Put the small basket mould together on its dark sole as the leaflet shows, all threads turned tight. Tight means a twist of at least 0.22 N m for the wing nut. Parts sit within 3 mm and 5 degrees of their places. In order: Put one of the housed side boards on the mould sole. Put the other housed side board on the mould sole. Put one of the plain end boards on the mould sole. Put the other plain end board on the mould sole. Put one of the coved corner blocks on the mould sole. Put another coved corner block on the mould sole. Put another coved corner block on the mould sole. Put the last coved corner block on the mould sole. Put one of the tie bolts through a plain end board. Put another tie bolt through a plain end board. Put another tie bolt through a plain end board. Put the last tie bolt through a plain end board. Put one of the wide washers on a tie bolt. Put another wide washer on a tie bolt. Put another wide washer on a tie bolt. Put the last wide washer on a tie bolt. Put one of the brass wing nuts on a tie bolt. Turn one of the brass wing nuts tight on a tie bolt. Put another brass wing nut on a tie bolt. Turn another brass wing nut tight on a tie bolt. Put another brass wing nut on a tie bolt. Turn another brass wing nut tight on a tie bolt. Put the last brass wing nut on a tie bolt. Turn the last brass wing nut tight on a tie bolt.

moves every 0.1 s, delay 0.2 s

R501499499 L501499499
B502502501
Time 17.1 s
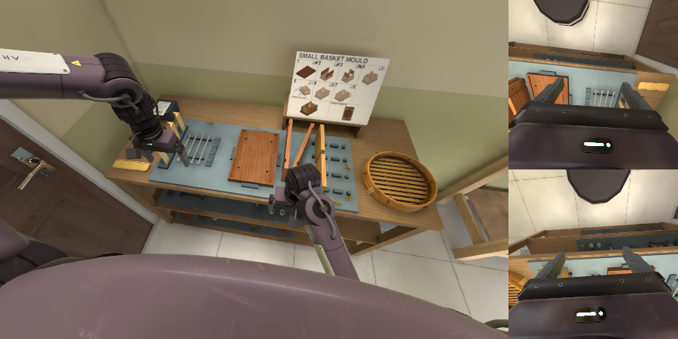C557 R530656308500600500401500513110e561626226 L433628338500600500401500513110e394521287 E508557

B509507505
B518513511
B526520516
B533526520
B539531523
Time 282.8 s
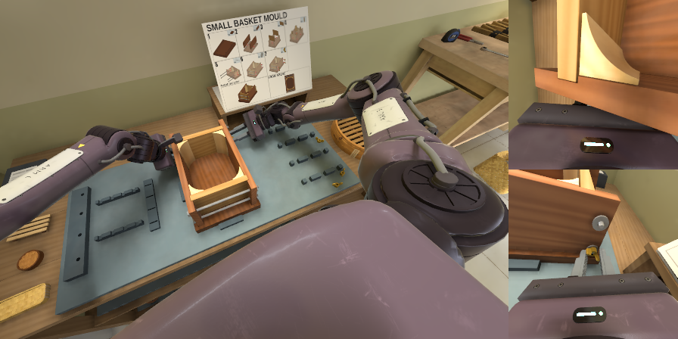C556 R476645385411541480473486595023e568567338 L426646362503584555536550421016e403565255 E465556

R500498498452522489500
R500498498451523490500
R500498498452523490500
R500499499452522490497
R500499499452522490509
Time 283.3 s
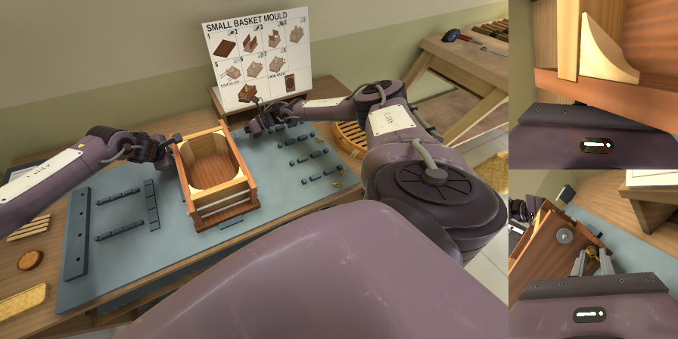C556 R476645384411541480517571569023e571570336 L426646362503584555536550421016e403565255 E465556

R500499499451522489500
R500499499452522489500
R500499498452523489500
R499499498453525487500
R499499498455526485500
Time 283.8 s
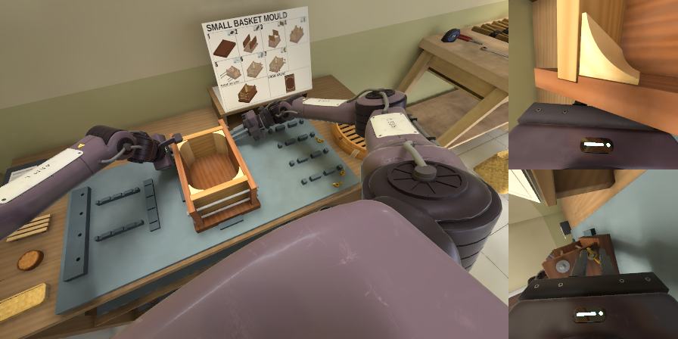C556 R477645385411542481545586475022e572574334 L426646362503584555536550421016e403565255 E465556

R499499498456527486500
R499499498462524489500
R499499498494504498500
R499498499528483508524
R501498499544473514500
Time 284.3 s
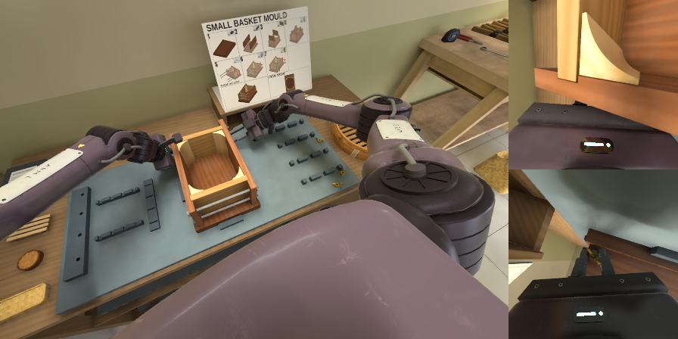C556 R476645384414548485538543418022e574576333 L426646362503584555536550421016e403565255 E465556

R502498499547472516500
R503498499549474514500
R503497499550476512500
R502497499550477511500
R500499499550477510500
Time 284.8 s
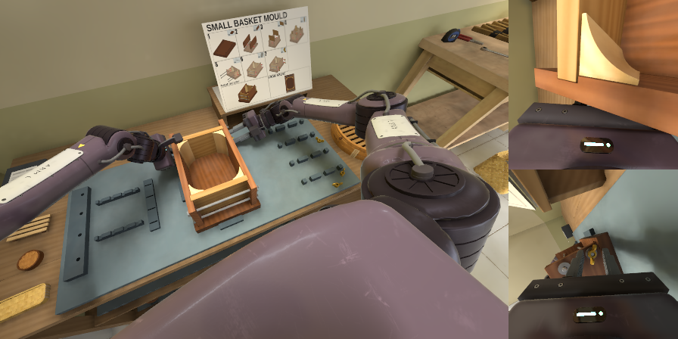C556 R477644385411541480541591505046e572573334 L426646362503584555536550421016e403565255 E465556

R499499498550477510500
R499499498550477511500
R500500498550477511500
R499499498550477511500e490495505
R497499498550477511500
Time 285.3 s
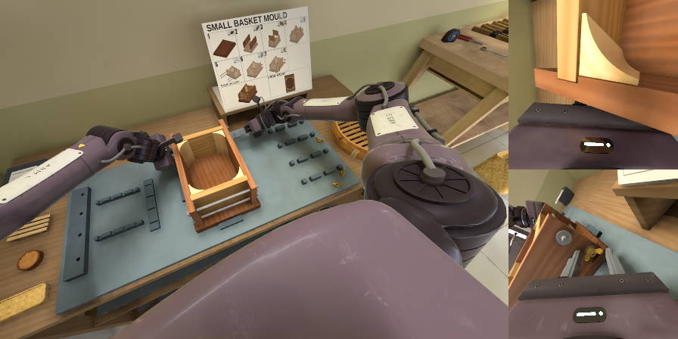C556 R477644385411541480502547588046e571569336 L426646362503584555536550421016e403565255 E465556

R497499498550477511500
R499499498550477511500
R500498499547479510476
R500499498529487506500
hold
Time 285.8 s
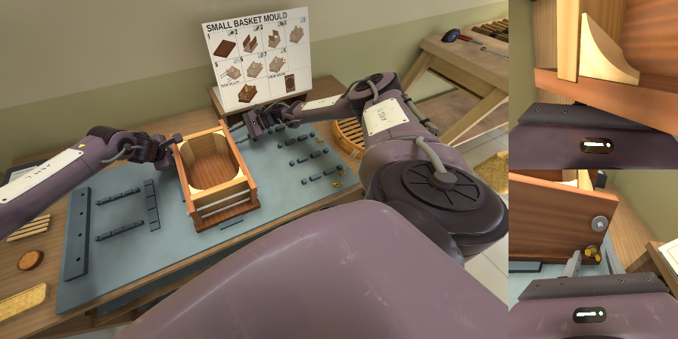C556 R476644385411541480461456581046e567565338 L426646362503584555536550421016e403565255 E465556

hold
R500499499500500500500
hold
R500498498496502499500
R500499498479510496500
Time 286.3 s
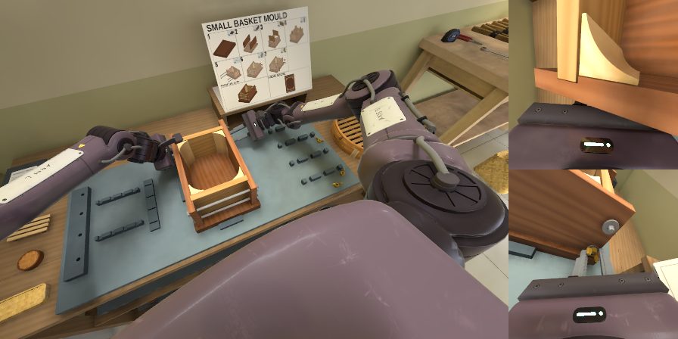C556 R476645384411541480459448575022e566565338 L426646362503584555536550421016e403565255 E465556

R500500499460519492500
R500500499451522489500
R500499499450523489500
R500499498451523489500
R500498498450523489500
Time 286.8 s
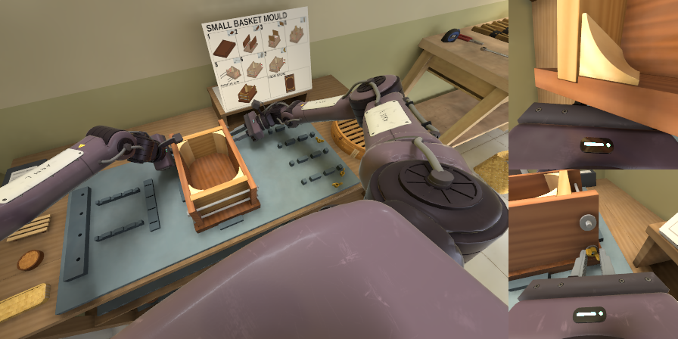C556 R476645385411541480486516598023e569568337 L426646362503584555536550421016e403565255 E465556

R500498498450523489500
R500498498450523490500
R500499499450523490500
R500499499450523489500
R499499499450523489500
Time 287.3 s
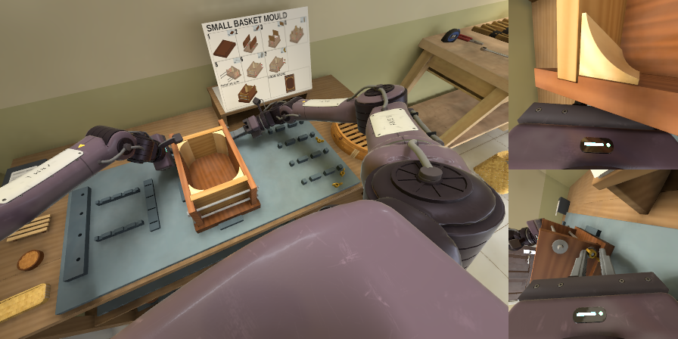C556 R476645384411540480530587540023e571572335 L426646362503584555536550421016e403565255 E465556

R499499498451523489500
R499499498452525487500
R499499498453527485500e501502500
R499499498453528485500
R499499499457527488500
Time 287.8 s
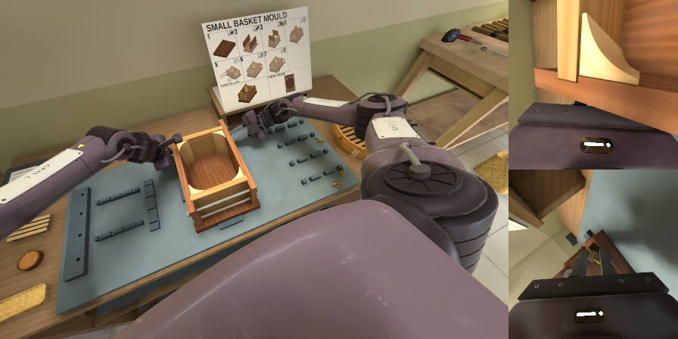C556 R476645384412545483546567441023e573575333 L426646362503584555536550421016e402565255 E465556

R499499498473517493500
hold
hold
hold
R499498498519488505523
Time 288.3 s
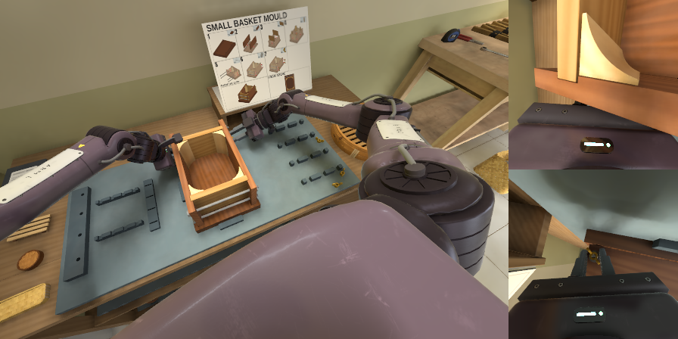C556 R476645385414549486532530410022e574576332 L426646362503584555536550421016e403565255 E465556

R499498498538476510500
R501498499545473513500
R503498499545473515500
R503498499546474514500
R503498499548476512500
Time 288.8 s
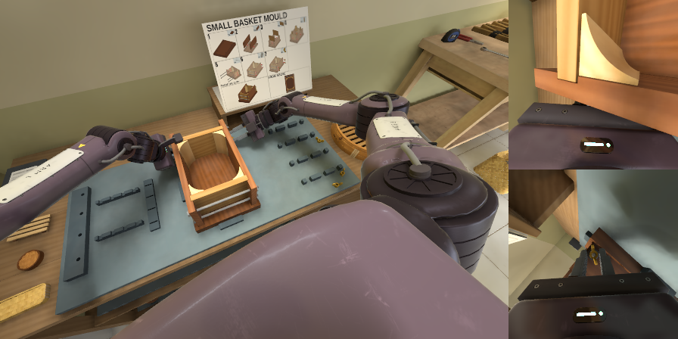C556 R476645384412543481547580462036e572574334 L426646362503584555536550421016e403565255 E465556

R502498499549477511500
R501499499549478511500
R500499498548478511500
R500499498548478511500
R499499499548478510500
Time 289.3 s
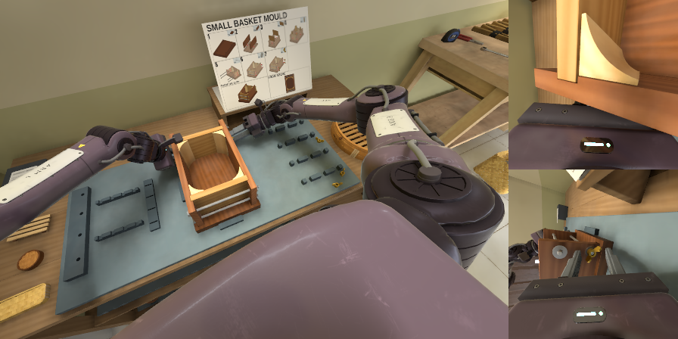C556 R477644385411541480523578558045e571570335 L426646362503584555536550421016e403565255 E465556

R498499498549478510500
R497499498548478511500
R497499497548477511500
R498499498548477510500
R499499498545480510476
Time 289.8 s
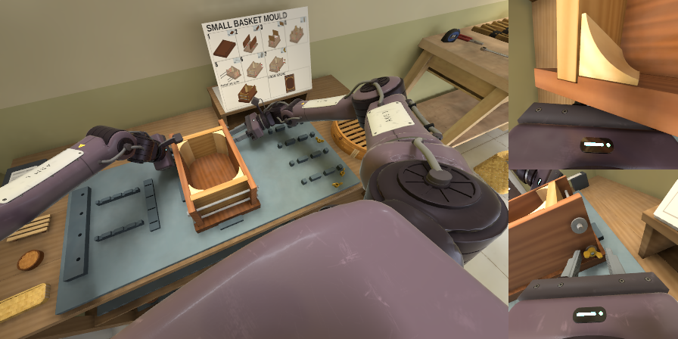C556 R476644384411541479477499597045e569567337 L426646362503584555536550421016e403565255 E465556

R500499498528488507500
hold
R500499499501499500500
hold
hold
